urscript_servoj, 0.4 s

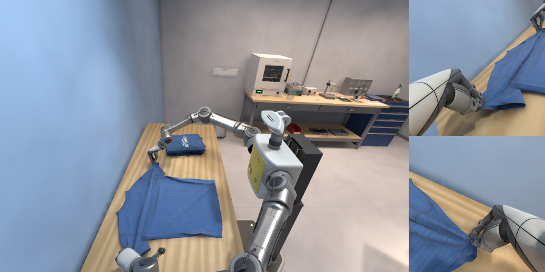R joints 85 60 -106 64 -81 32 -144, 779 -331 49, -3 15 -99, 99 -16 -6, 0, tips 18 47 134, 26 58 137, 3 49 134, -11 49 130. L joints 54 67 -70 64 -36 33 123, 752 374 66, 14 -28 -95, -84 48 -26, 0, tips 19 -51 133, 26 -56 136, 6 -45 132, -11 -52 132. Torso joints 660. Base. Camera 518 813 963, -8 -86 -50, -100 6 7
servoj([1.4773, 1.0394, -1.8562, 1.1226, -1.4110, 0.5501, -2.5055]) # right
rq_move(255) # right
set_thumb([0.018, 0.047, 0.134]) # right
set_index([0.026, 0.058, 0.137]) # right
set_middle([0.003, 0.049, 0.134]) # right
set_ring([-0.011, 0.049, 0.130]) # right
servoj([0.9495, 1.1702, -1.2253, 1.1125, -0.6341, 0.5808, 2.1532]) # left
rq_move(255) # left
set_thumb([0.019, -0.051, 0.133]) # left
set_index([0.026, -0.056, 0.136]) # left
set_middle([0.006, -0.045, 0.132]) # left
set_ring([-0.011, -0.052, 0.132]) # left
set_torso([0.660])
set_base([0.000, 0.000, 0.0000])

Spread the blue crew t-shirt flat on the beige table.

servoj([1.5614, 1.0435, -1.9642, 1.2581, -1.6343, 0.5274, -2.1352]) # right
set_thumb([0.022, 0.077, 0.118]) # right
set_index([0.020, 0.034, 0.126]) # right
set_middle([0.005, 0.042, 0.130]) # right
set_ring([-0.011, 0.052, 0.131]) # right
servoj([0.9157, 1.2216, -1.2591, 1.2464, -0.6744, 0.4257, 2.2560]) # left
set_thumb([0.021, -0.078, 0.118]) # left
set_index([0.020, -0.034, 0.126]) # left
set_middle([0.006, -0.041, 0.129]) # left
set_base([0.000, 0.000, -0.0001])
